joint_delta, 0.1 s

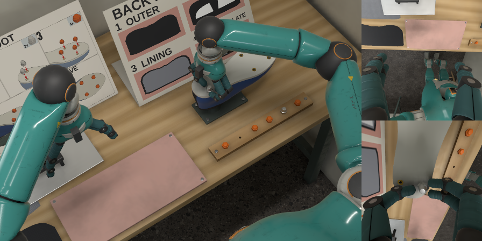R joints 108 57 -63 86 93 -100 -141, 566 -165 137, 0 0 -100, -97 -26 0, 21, tips 0 -19 129, 12 18 131, -12 19 131. L joints 137 74 -69 93 -61 115 -32, 455 224 357, 0 0 -100, 0 -100 0, 126, tips 0 75 145, 12 -74 147, -12 -74 147. Torso joints 393. Base. Camera -151 303 1386, 46 -24 -85, -52 -86 -4

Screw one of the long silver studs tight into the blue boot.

R499500501500499499480493t500505500i500495500m500495500
